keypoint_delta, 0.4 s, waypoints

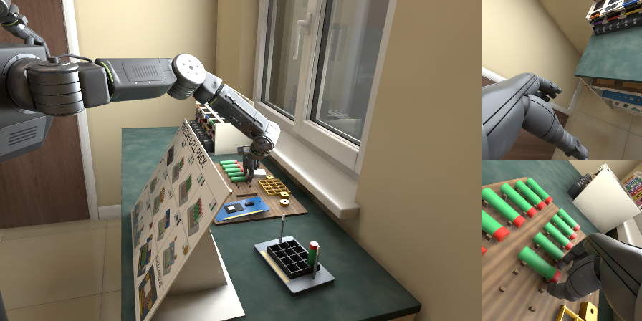R 53 475 1029, 0 100 0, -31 0 95, 14, tips 12 21 105, 13 58 106, 5 37 62, -8 34 56, -18 33 50. L -676 152 1160, 0 100 0, -28 0 -96, 81, tips 13 10 103, 18 -89 104, 3 -90 105, -11 -90 102, -24 -88 86. Base. Camera 500, 2 38 93, 100 -6 0

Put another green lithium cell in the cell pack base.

R500503499501500497498500505t500500500i499501500m500500500r500500500l500500500 L500500500500500500500500500 B500500500
